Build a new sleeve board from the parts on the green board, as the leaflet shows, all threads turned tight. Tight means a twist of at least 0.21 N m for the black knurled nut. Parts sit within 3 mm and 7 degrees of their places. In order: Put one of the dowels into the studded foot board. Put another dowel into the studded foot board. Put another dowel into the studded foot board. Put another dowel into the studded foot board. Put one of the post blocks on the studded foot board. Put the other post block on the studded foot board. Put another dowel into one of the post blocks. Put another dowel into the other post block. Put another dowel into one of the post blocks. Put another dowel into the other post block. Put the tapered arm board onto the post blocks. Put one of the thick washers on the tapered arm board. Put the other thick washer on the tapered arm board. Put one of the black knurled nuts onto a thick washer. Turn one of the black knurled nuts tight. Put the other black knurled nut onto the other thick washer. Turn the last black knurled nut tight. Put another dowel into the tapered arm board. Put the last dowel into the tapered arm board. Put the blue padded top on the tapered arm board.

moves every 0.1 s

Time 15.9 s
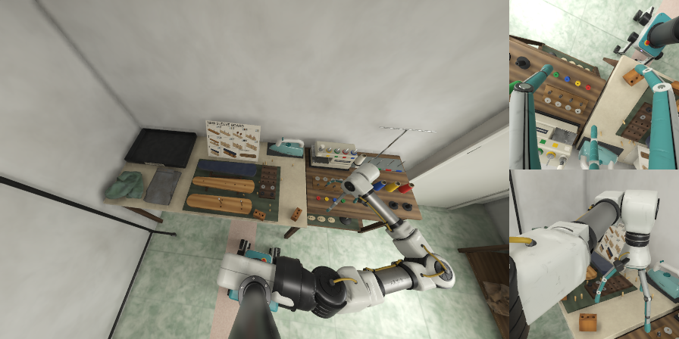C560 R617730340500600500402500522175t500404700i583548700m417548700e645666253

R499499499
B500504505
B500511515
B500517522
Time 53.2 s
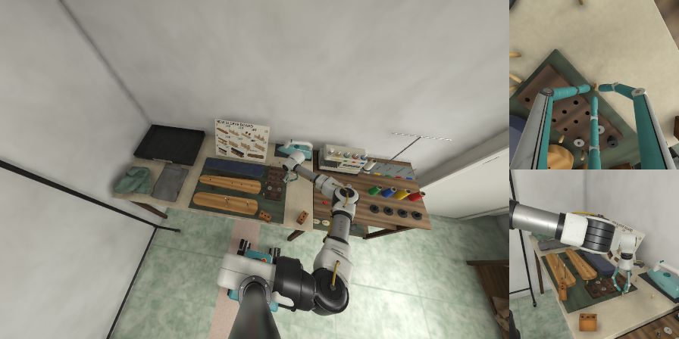C560 R563786396500600500517500401016t500486699i512507698m487507698e599679318

R502506497t500503499i497498499m503498499
R502506497t500506499i492496498m508496498
R501506498t500499501i501501501m499501501
R501506498
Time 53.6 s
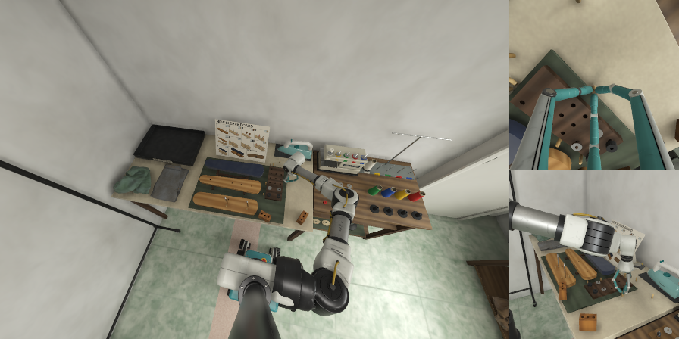C560 R564788396500600500517500401011t500487699i510506698m490506698e599680318

R500505499
Rt500498500
hold
R498499499
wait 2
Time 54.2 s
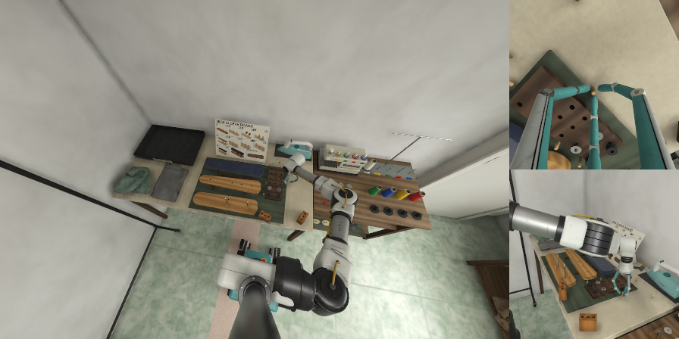C560 R564790396500600500517500401019t500484700i513508699m486508699e598681318

hold
hold
R498498499
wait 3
Rt500503500i498499500m502499500
Rt500505500i496498500m504498500
Rt500505500
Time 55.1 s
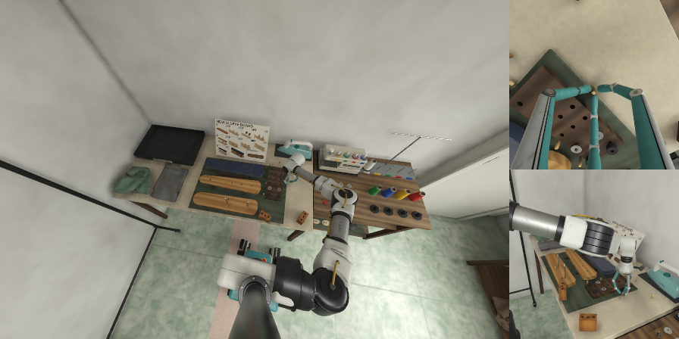C560 R564790396500600500517500401013t500488700i511507699m489507699e598681318

Rt500505500i496498500m504498500
Rt500505500i496497500m504497500
Rt500505500i496497500m504497500
Rt500503499i497498499m503498499
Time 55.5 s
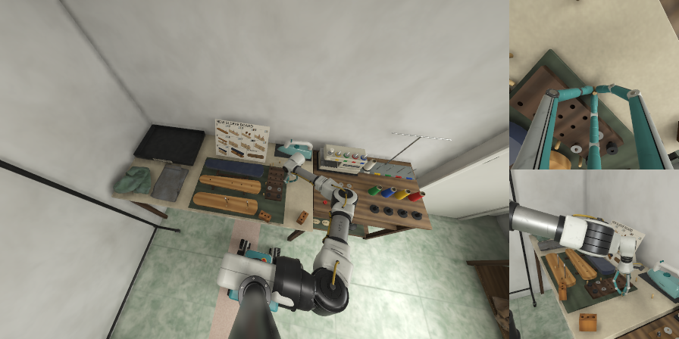C560 R564789396500600500517500401007t500491700i509505700m491505700e598681318

Rt500507497i491494496m509495496
Rt500512494i484491492m516491492
Rt500514494i483490492m517490492
R499497499t500513495
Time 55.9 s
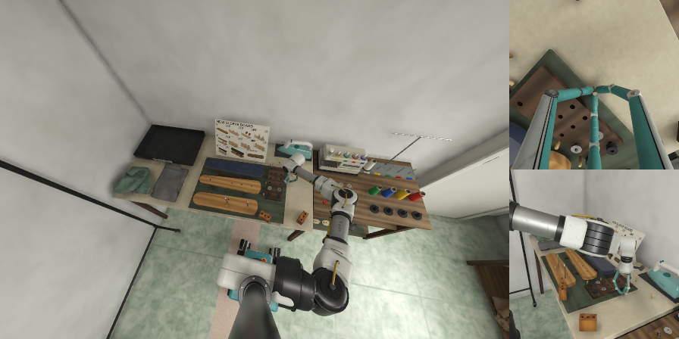C560 R564790396500600500517500401004t500492699i508505699m492505699e598681318

R499487499e503491501
R497474499
R488460496
R476452492
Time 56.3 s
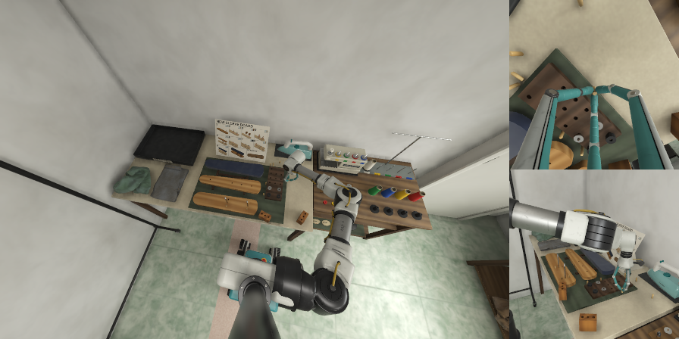C560 R562781395500600500517500401004t500492699i508505699m492505699e600677318

R462452487
R452455484499499500500
R445461481e490480511
R441466480e486482512
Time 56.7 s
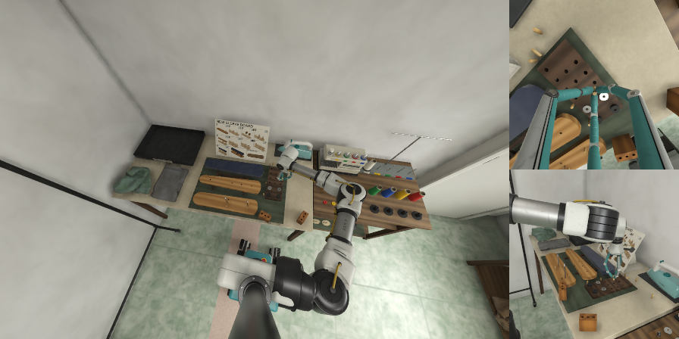C560 R546767390500600500518500402004t500492699i508505699m492505699e601670319

R439469480499500500500
R439472479498500500500
R437474479
R437476479
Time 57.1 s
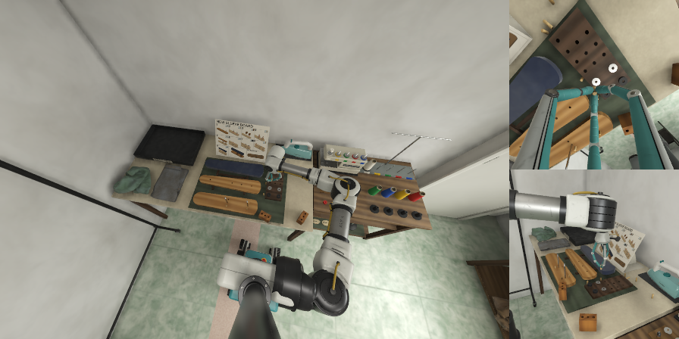C560 R526758383500600499518499402004t500492699i508505699m492505699e594665324

R436478479499500500500
R436479479
R435481479499500500500e462492515
R435483478
